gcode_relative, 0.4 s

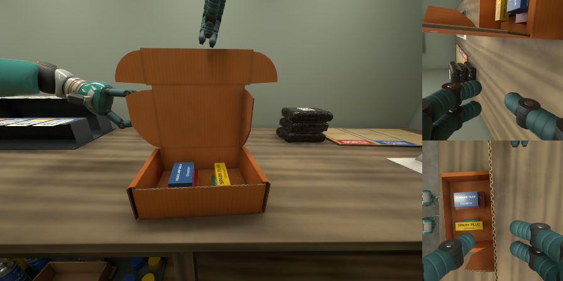R 542 -13 1146, -1 24 -97, 100 2 0, 34, tips 0 -26 145, 12 25 147, -12 25 147. L 605 177 968, 0 -91 -41, -1 41 -91, 22, tips 0 20 145, 12 -19 146, -12 -19 146. Base. Head -2 23. Camera 200 -4 1055, 92 -4 -38, -4 -100 0

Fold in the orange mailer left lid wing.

T1 G91 G1 X2.1 Y18.1 Z-43.4 A0.0 B0.0 C0.0 S23.5
T1 M100 (thumb) 0.0 5.1 0.0
T1 M100 (index) 0.0 -5.1 0.0
T1 M100 (middle) 0.0 -5.9 0.0
T2 G91 G1 X-18.0 Y-3.4 Z4.1 A0.0 B-0.5 C0.5 S22.0
